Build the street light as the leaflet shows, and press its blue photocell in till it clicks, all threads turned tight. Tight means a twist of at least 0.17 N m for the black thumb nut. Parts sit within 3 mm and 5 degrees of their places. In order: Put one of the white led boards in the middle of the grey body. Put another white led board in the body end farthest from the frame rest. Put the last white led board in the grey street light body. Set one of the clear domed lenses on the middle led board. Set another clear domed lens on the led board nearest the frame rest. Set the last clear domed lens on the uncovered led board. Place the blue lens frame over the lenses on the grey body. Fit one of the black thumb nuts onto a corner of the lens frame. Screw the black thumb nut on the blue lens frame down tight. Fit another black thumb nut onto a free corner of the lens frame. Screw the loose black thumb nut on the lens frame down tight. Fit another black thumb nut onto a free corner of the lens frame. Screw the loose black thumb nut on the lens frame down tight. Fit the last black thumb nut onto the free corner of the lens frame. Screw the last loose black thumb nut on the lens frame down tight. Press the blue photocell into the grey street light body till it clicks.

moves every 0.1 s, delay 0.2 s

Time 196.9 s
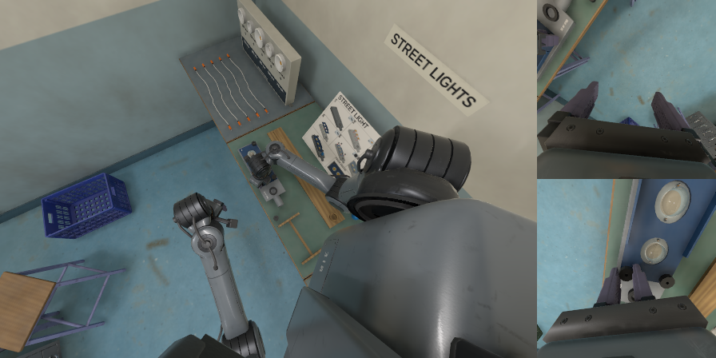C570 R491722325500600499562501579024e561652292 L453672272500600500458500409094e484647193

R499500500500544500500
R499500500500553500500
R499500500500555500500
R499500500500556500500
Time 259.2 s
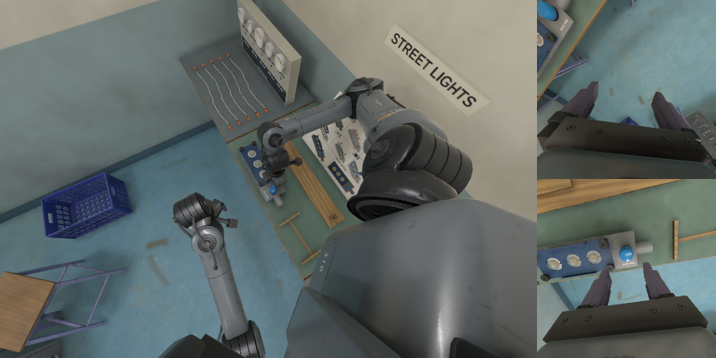C570 R506693317500600500549500413057e568610351 L453672272500600500458500409094e484647193

hold
hold
hold
hold
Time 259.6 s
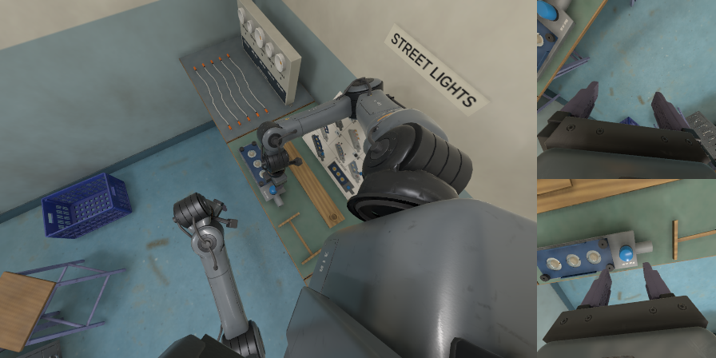C570 R506693317500600500549500413057e568611351 L453672272500600500458500409094e484647193

hold
hold
hold
hold
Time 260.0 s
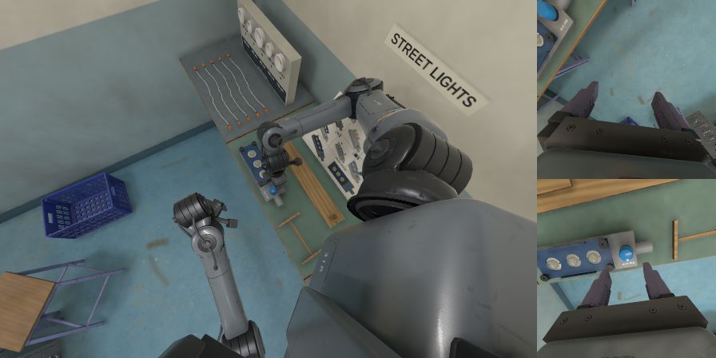C570 R506693317500600500549500413057e568611351 L453672272500600500458500409094e484647193

done
